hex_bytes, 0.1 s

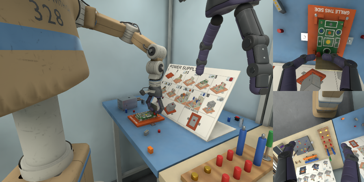R 142 41 243, 0 100 0, -6 0 100, 126, tips 0 -74 146, 0 74 147. L 86 315 694, 0 100 0, -55 0 83, 15, tips 0 17 129, 0 -15 130. Base. Camera 350, -1 27 96, 100 3 0

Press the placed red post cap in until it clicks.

8008008008008008000008008008008008008007FD8017ED800800800EB78007AF80D80083A80D800800800
